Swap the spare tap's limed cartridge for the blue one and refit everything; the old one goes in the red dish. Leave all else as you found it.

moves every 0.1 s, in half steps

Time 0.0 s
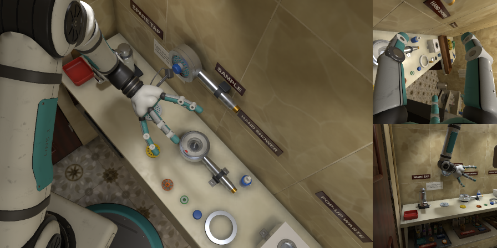C567 R513705332576538447454473415158t500410647i585472647m553573647r447573647l415472647e458589322

R500498497
R495498503510506498500t500504500i496501500m498497500r502497500l504501500
R485498511522514495500t500507500i493502500m496494500r504494500l507502500
R476498522533522492500t500510500i491503500m494492500r506492500l509503500
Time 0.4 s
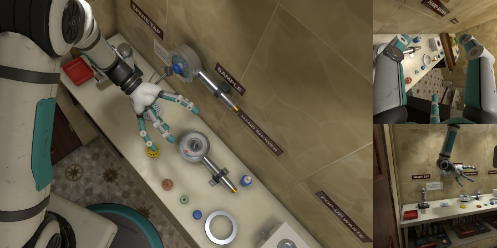C567 R510705334573542446448483416152t500416647i580474647m549568647r451568647l420474647e457589322

R470496527540530490500t500510500i491503500m494492500r506492500l509503500
R467496530544534488500t500508500i490503500m494492500r506492500l510503500
R467498533544534488500t500506500i490503500m494492500r506492500l510503500
R467498533544536488500t500505500i490504500m494491500r506491500l510504500
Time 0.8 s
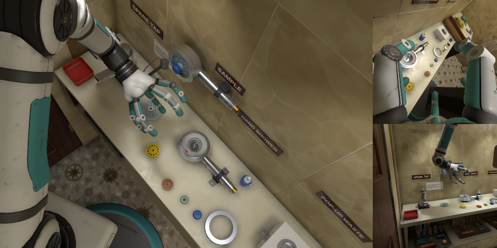C567 R503706341564553444428515432128t500427647i567478647m542558647r458558647l433478647e455587321

R466498534544536488500t500506500i490504500m494491500r506491500l510504500
R467500535543538489500t500507500i490504500m494491500r506491500l510504500
R469500539542538491500t500507500i490503500m493491500r507491500l510503500
R469500539540540490500t500508500i489503500m493491500r507491500l511503500
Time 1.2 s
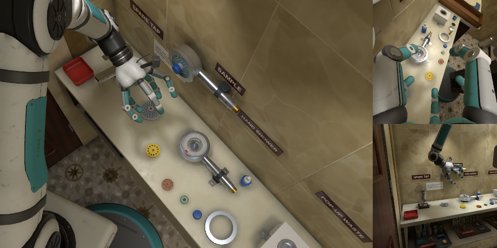C567 R495706350553566447415540465105t500435647i555482647m534547647r466547647l445482647e454585320

R469502539540542490500t500508500i491503500m494492500r506492500l509503500
R469502542539542491500t500509500i495501500m497496500r503496500l505501500
R469502542538542493500t500508500i497501500m498497500r502497500l503501500
R470502545538544493500t500504500
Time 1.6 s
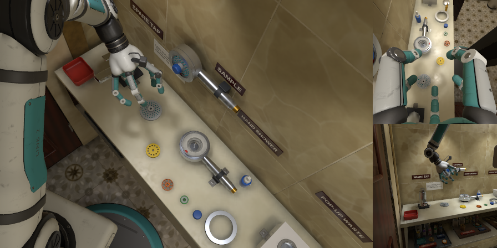C567 R487707360542578453414550507088t500445647i549484647m530541647r470541647l451484647e453585320

R471502546536544491500t500505500
R471502546535546493500t500504499i494502499m496495499r504495499l506502499
R471502549535546496500t500511497i484505496m491487496r509487496l516505496
R473502550534548497500t500501500i499500500m500500499r500500499l501500500
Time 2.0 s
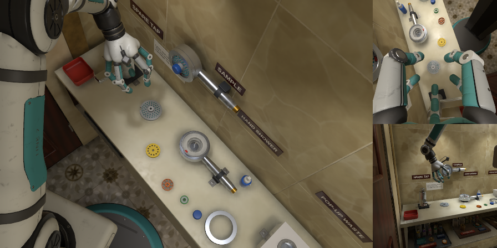C567 R480708372531587462427547549070t500454645i539487645m524533645r476533645l461487645e453585320

R473504550531548497500i505498501m504505501r496505501l495498501
R473504553530548499500
R473502553530550502500t500499500
R475502555530552502500
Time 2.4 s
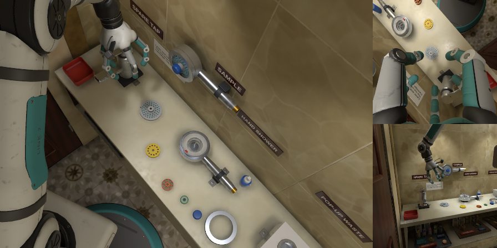C567 R474710385519594473453533582083t500450647i547485647m529540647r471540647l453485647e453587322

R478502554527552502500i501500500l499500500
R476502556526550504500
R476502559527550505500
R478502557526552506500
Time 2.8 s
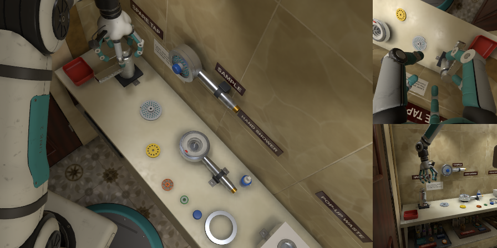C567 R468711399509599487488514598084t500450646i547485647m530540647r470540647l453485647e453590323

R479502558523552509500
R482502553521546510500
R486502541518536507500
R491500523512524505500
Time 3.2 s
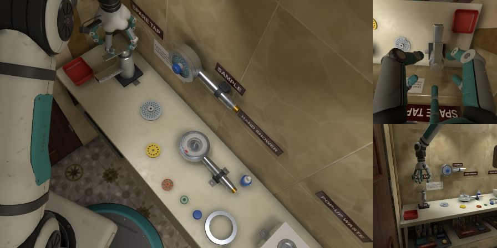C567 R464712410501600499520501598084t500450646i547485647m530540647r470540647l453485647e454593325

R496496507
hold
hold
hold
R501498498
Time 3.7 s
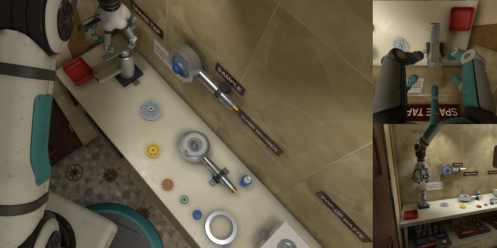C567 R464712411500600500522500598084t500450646i547485647m530540647r470540647l453485647e454593325

R503502500t500502500i498501500m498498500r502498500l502501500
R509520505t500505500i495502500m496495500r504495500l505502500
R517540511t500509500i491503500m495493500r505493500l509503500
R518558513t500510500i489503500m494491500r506492500l510503500
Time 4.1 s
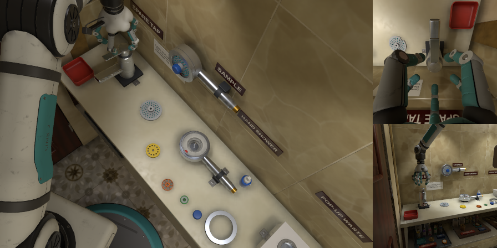C567 R466718413500600500522500598070t500457646i541487647m526535647r474535647l459487647e455597328

R517566511t500511500i489503500m493491500r507491500l511504500
R510558503t500511500i489504500m493491500r507491500l511504500
R504542498t500511500i489504500m493491500r507490500l511504500
R501520498t500511500i489504500m493490500r507490500l511503500
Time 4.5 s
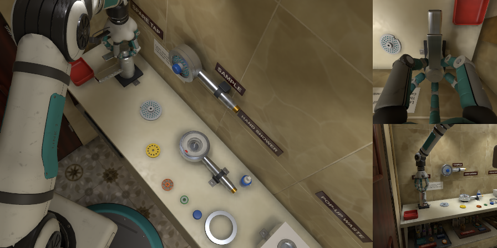C567 R468730414500600500522500598044t500470647i528491647m518524647r482525647l472491647e456606332

Rt500501499i497501499m498497499r502497499l503501499
Rt500507496i490503494m494491494r507490494l511504494
Rt500515491i479506487m487483487r513481487l521508487
Rt500517491i477507486m485481486r515479485l524509485
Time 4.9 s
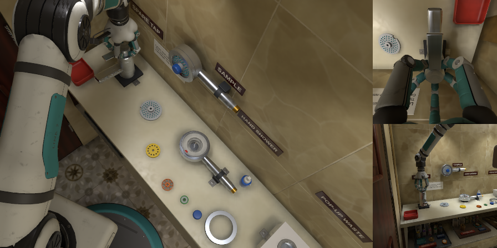C567 R468731414500600500522500598038t500473645i525492645m516521645r484522646l474491646e457607332

R498494496t500517491i475508485m484480485r516478484l526510484
Rl525510485
Ri476507486
hold
Rm483480486
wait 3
R498490496
R498482496
R498470496499502502500
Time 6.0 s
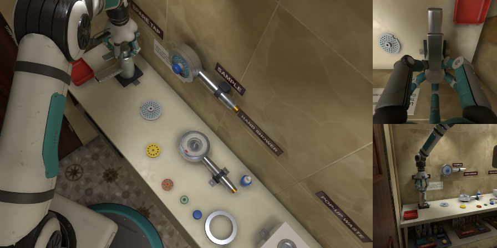C567 R468730414500600501522499598038t500473645i525492645m516521645r484523646l475491645e457607332

R498450496m483480485r515477484l524511485
R498452490500506500500
R492464475500518500500
R485482456500534500500
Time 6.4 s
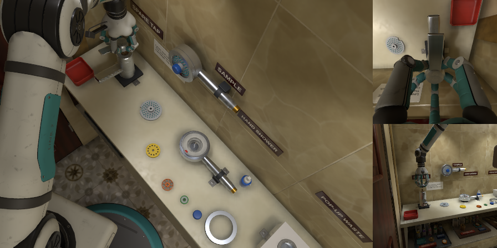C567 R467721412500600500528500596038t500474645i525493645m516521645r484522646l475491645e456599329

R477500434500552500500
R470512417499564502500l524512485
R467518409499570502500
R465518408500572500500
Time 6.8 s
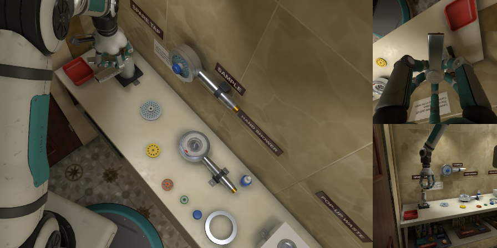C567 R460724396500600500568500574038t500474645i525493645m516521645r484522646l475491645e453589323

R465520408500572500500
R468524410499572502500
R470542417499566502500i476506486m483481485l524513484
R474560428500556500500
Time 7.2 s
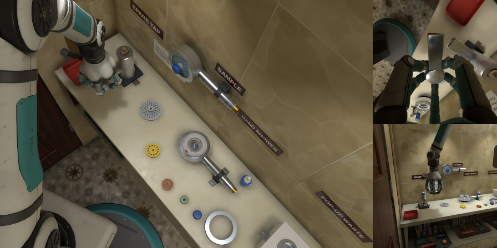C567 R453731377500600500596500529038t500474645i525493645m516521645r484522646l475491645e450584319

R482580450500540500500
R490592471499524502500
R496596486
R500592494500502500500
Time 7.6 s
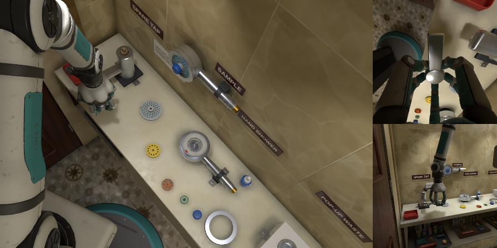C567 R450748370500600499600500509038t500474645i525492645m516521645r484522646l475491645e449595327

R501574496t500515493l524514485
R501552496
R501534498
R501524498
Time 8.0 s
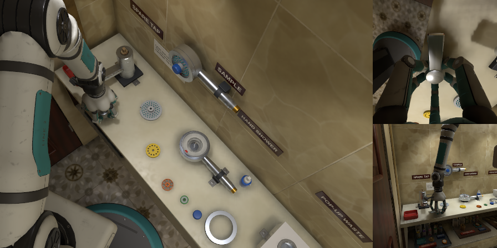C567 R450764369500600499600500509038t500474645i525492645m516521645r484522646l475491645e449606332

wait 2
R501496498
hold
Ri476505487m482481485r516477483l524515484
hold
R501496498
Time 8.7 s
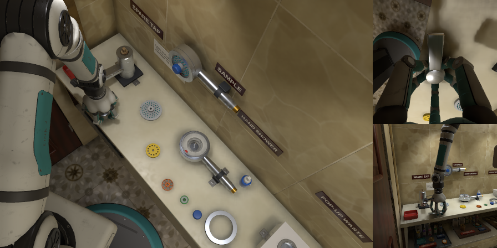C567 R450766369500600500600500509038t500474645i525492645m516521645r484522645l475492645e449608333

hold
hold
R501496496t500514493i478505488m483482486r515477484l524512485
R501498496t500507497i489503495m491491495r508488494l512507494
Rt500499500i499500500m500499500r501500500l500501500
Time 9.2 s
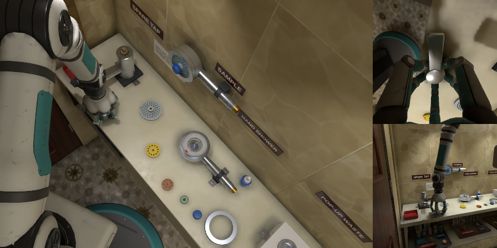C567 R450766369500600500600500509039t500473645i525492645m516522646r484523646l474491645e449607333

Ri500499500m500501500r500501500l499500500
Ri500499500
R501498498t500500499i500500499m500500499r500500499
Rt500499499i501500499m500501499r499500499l499500499
Rt500494500i505498500m503505500r497504500l494499500
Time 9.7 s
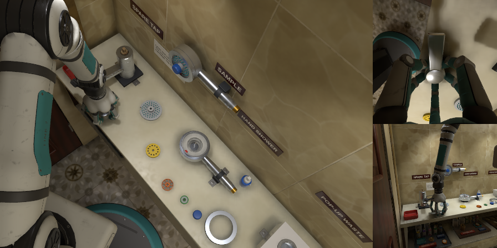C567 R450766369500600500600500509043t500471644i528492645m518524645r482525645l472490645e449608333

R500494497t500488501i511495500m506509500r493509500l489497500
R500474497t500486502i515494501m508511501r492510501l487496501
R501450498t500487501i513495501m508511501r492510501l488496501
R501426498t500489501i511496501m507510501r493509501l489496501
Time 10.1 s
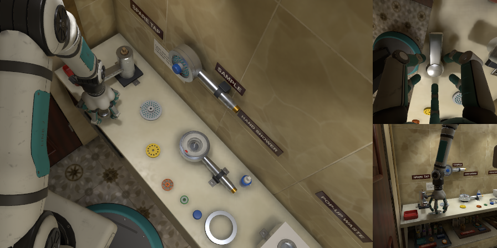C567 R450758369500600500600500509073t500455646i543486646m526536646r474536647l458486646e449603331

R501408498500498500500
R505402507500492500500i504499500
R510404519500484500500
R516412537500470500500l499500500
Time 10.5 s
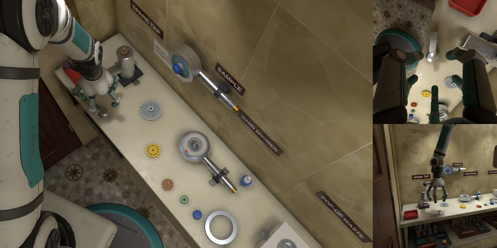C567 R452737373500600500598500518084t500450647i548484647m529540647r471540647l453484647e449588322

R521422552500456500500
R527438567500444500500
R532452580500436500500
R534466584498432499500
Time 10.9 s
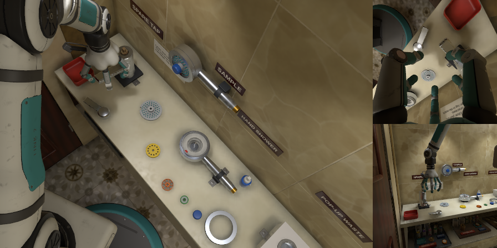C567 R458725389500600500581500558084t500450647i548484647m530541647r471540647l453484647e451585320

R534476584500430500500
R535478582500430500500
R535480579500432500500
R529488571503440500500
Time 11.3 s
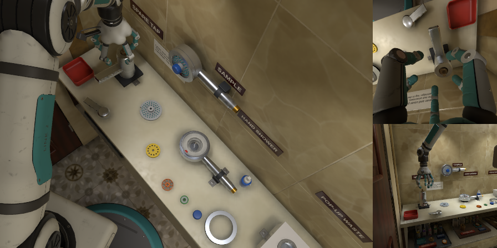C567 R464721405500600499546501589084t500450647i548484647m530541647r471540647l453484647e455594326

R523500556503452500500
R514516533501470498500
R507530514500486500500
R502522501
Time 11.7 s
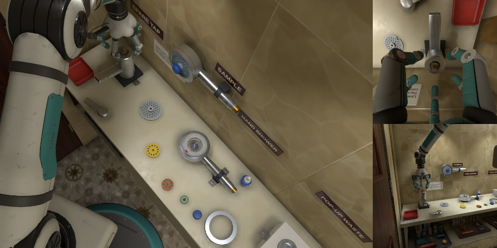C567 R468726414500600499522501597084t500450647i548484647m530541647r471540647l453485647e456604331

hold
hold
hold
hold
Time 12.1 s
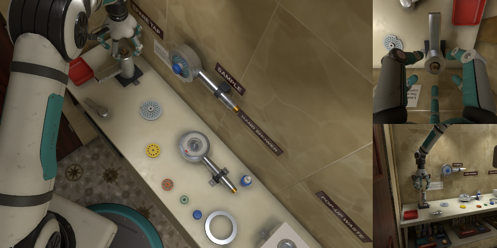C567 R468726414500600500523500597084t500450647i548484647m530541647r471540647l453485647e456604331

R501520498t500504500i497501500m498497500r502497500l503501500
R501542498t500507500i493502500m496494500r505494500l507502500
R501548498t500510500i490503500m494492500r506492500l510503500
R501540498t500511500i489504500m493491500r507491500l511504500
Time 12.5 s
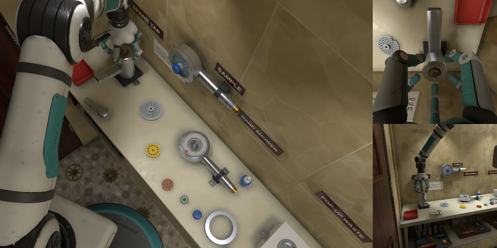C567 R468734414500600499523501597068t500458647i540487647m525534647r475534647l460487647e457609333

R503524497t500511500i489504500m493491500r507491500l511504500
Rt500511500i489504500m493491500r507490500l511504500
Rt500501499i498501499m499498499r502497499l503501499
R498498496t500508496i489503495m492489494r508488494l513504494
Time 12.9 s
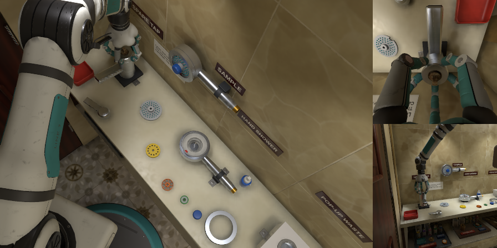C567 R468736414500600500523500597056t500465647i534489647m521529647r479530648l466489647e457612334

Rt500516492i478507489m486480488r515479487l523508488
Rt500520491i474508486m483476485r518474484l528509485
Rm483477486
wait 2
R500494497
R500486497
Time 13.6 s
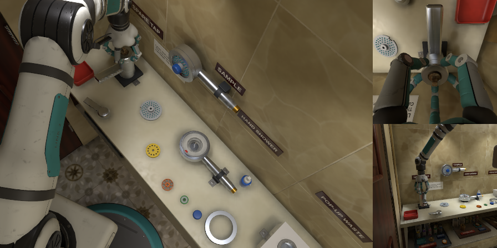C567 R468737414500600500523500597053t500467646i532489645m520528646r479529646l467489646e457612334

R500472497
R500452497
R501444496
R502440488
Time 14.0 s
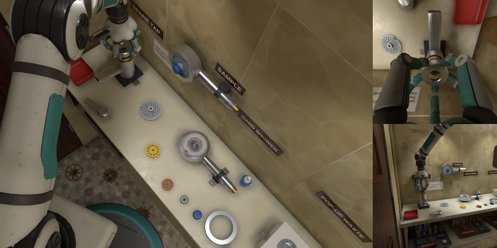C567 R468727414500600500523500597053t500467646i532489645m520528646r480529646l467489646e456606332

R502442479i476509488m483478487l527510486
R502466454
R501496428
R502514408
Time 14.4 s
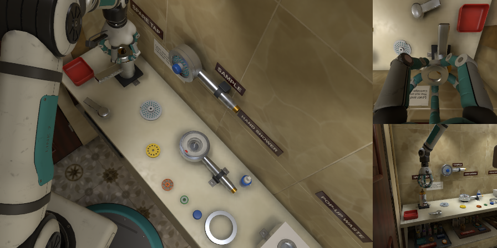C567 R468722402500600500523500597053t500467646i532489645m520528646r480529646l467489646e456595326

R503520400
R504522396
R504524396
R503524398500500500500
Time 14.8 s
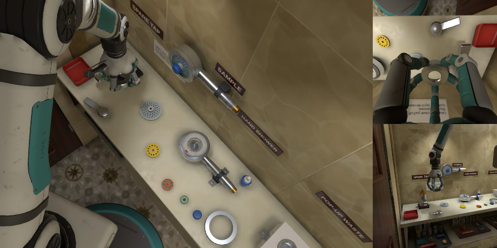C567 R468728380500600500523500597053t500467646i532489645m520528646r480529646l467489646e457585319

R503524398
R503532400
R502546408
R501566430i476510488m482479487r516475485
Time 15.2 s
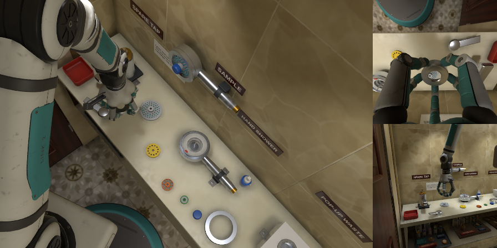C567 R469737360500600500523500597053t500467646i532489645m520528646r480529646l467489646e459581316

R502584454
R502594476
R501594490
R501578496
